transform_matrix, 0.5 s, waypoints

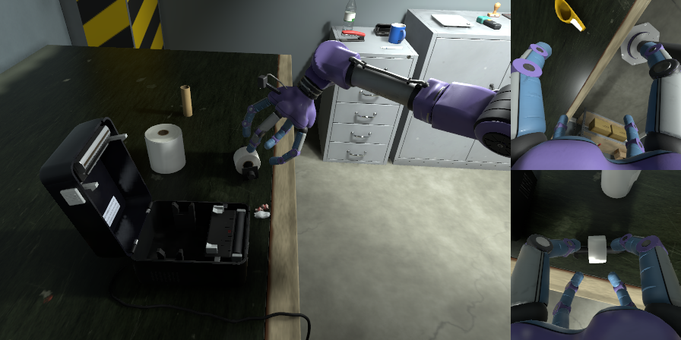R 710 -654 83, 53 27 -81, -19 -89 -42, 83, tips 0 -52 179, 51 0 179, 0 52 179, -51 0 179. L 444 406 399, 0 0 -100, 0 -100 0, 195, tips 0 110 179, 110 0 179, 0 -110 179, -110 0 179. Camera 489 117 611, 23 -76 -61, -95 -31 2
right matrix: 0.828 -0.190 0.527 0.710 -0.373 -0.889 0.265 -0.654 0.418 -0.416 -0.807 0.083; gripper: 0.083; thumb: 0.000 -0.052 0.179; index: 0.051 0.000 0.179; middle: 0.000 0.052 0.179; ring: -0.051 0.000 0.179
left matrix: 1.000 0.000 0.000 0.444 0.000 -1.000 0.000 0.406 0.000 0.000 -1.000 0.399; gripper: 0.195; thumb: 0.000 0.110 0.179; index: 0.110 0.000 0.179; middle: 0.000 -0.110 0.179; ring: -0.110 0.000 0.179

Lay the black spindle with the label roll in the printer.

right matrix: 0.852 -0.187 0.489 0.734 -0.347 -0.901 0.260 -0.646 0.392 -0.391 -0.833 0.051; gripper: 0.077; thumb: 0.000 -0.048 0.178; index: 0.045 0.000 0.177; middle: 0.000 0.046 0.178; ring: -0.045 0.000 0.177
